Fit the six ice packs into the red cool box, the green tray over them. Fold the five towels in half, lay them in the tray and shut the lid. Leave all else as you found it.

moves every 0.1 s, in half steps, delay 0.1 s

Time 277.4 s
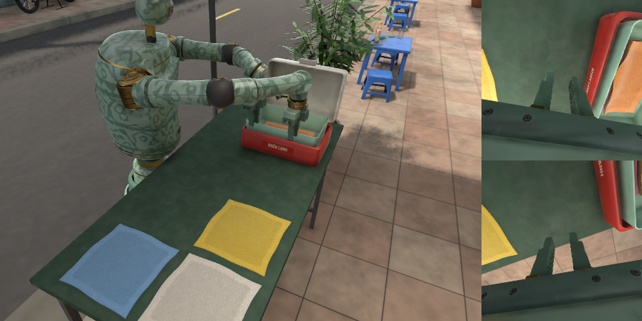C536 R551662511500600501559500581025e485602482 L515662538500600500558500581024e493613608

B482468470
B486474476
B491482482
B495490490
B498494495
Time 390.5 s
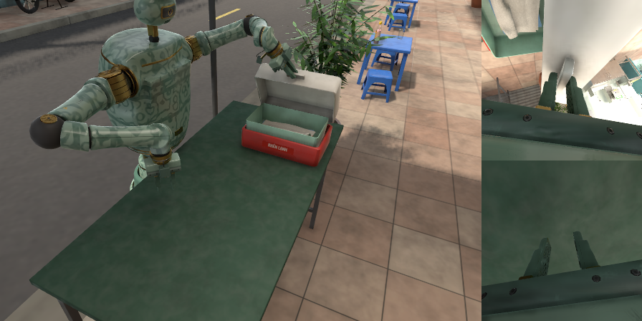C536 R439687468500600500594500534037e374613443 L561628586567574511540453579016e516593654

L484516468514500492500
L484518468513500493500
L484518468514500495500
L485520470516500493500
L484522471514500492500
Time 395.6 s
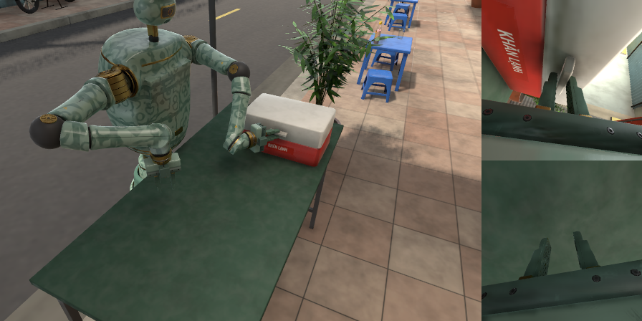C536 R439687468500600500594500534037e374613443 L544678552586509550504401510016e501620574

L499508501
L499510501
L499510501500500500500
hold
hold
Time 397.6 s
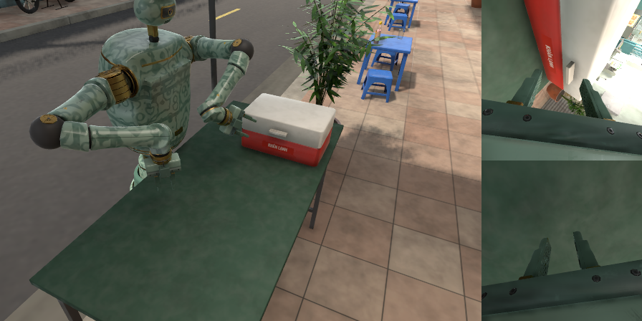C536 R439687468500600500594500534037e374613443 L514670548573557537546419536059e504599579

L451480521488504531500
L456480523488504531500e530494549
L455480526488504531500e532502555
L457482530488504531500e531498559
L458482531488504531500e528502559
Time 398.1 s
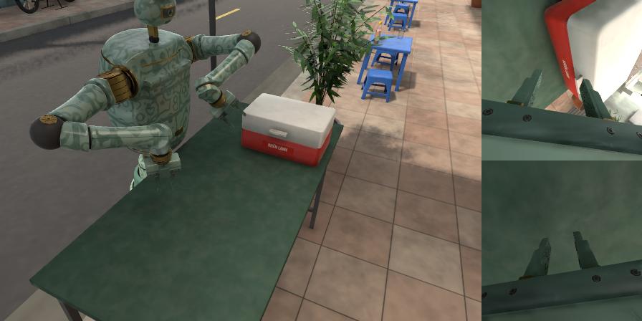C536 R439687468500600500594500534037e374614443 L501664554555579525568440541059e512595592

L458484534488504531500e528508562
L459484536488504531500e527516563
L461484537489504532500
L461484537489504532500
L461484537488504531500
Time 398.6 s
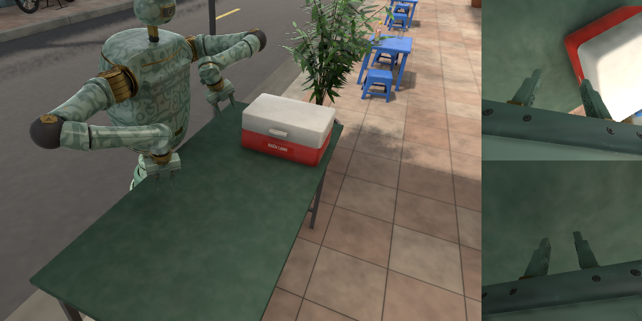C536 R439687468500600500594500534037e374613443 L490659563531594513584466544059e519597608

L462484536488504528500
L467486534489504527500
L471488530492504524500
L474490525494502520500e505524540
L480490519494502517500
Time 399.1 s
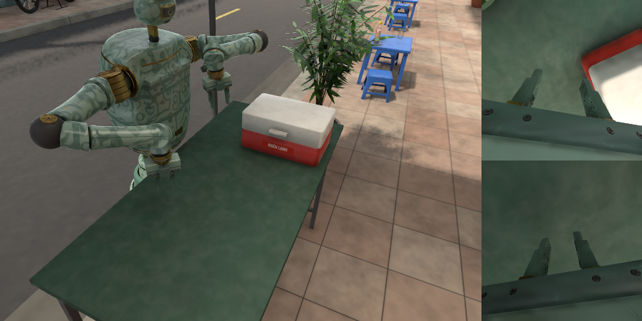C536 R439687468500600500594500534037e374613443 L481656572508600503590492542059e522602625

L484492515495502513500
L490496510
L496498504500500503500
hold
L500500500
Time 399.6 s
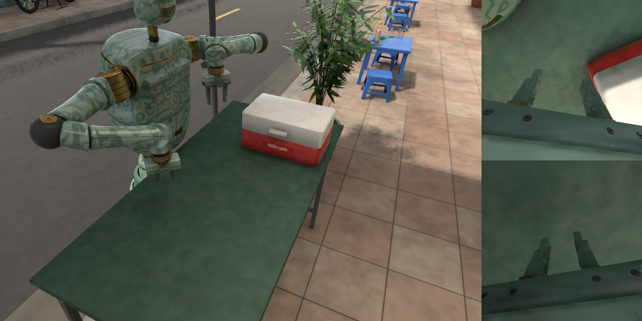C536 R439687468500600500594500534037e374613443 L478654574500600500591500541059e523606631

hold
hold
hold
hold
hold
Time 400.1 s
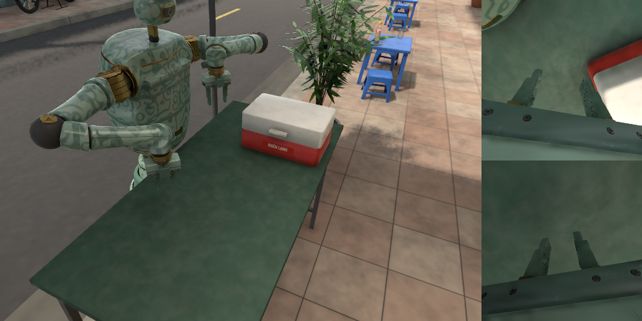C536 R439687468500600500594500534037e374613443 L478654574500600500591500541059e523606631

hold
hold
hold
hold
hold
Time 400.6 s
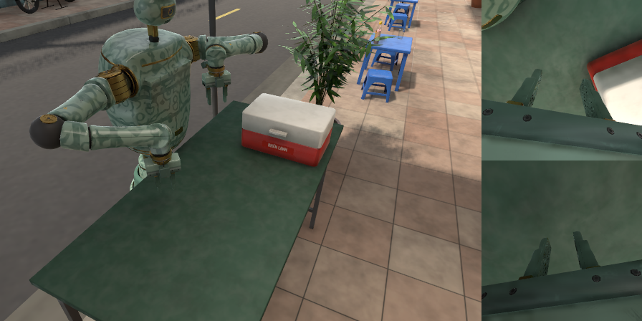C536 R439687468500600500594500534037e374613443 L478654574500600500591500541059e523606631

done
